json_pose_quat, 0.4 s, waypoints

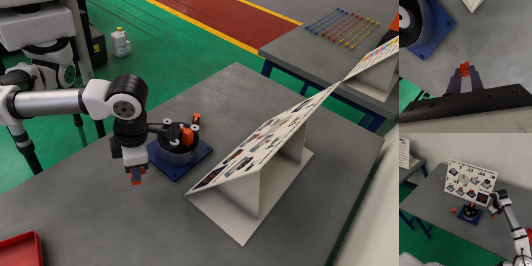R 732 -32 939, 1 0 -100, 90 -44 1, 21. Base. Camera 1065 -232 1467, -44 55 -71, 70 70 12
{"arm": {"position": [0.732, -0.032, 0.939], "rotation": [0.004, 0.849, 0.528, 0.003], "gripper": 0.021}, "base": [0.000, 0.000, 0.000]}

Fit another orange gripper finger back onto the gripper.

{"arm": {"position": [0.701, 0.052, 0.972], "rotation": [0.002, 0.848, 0.530, 0.003], "gripper": 0.010}}
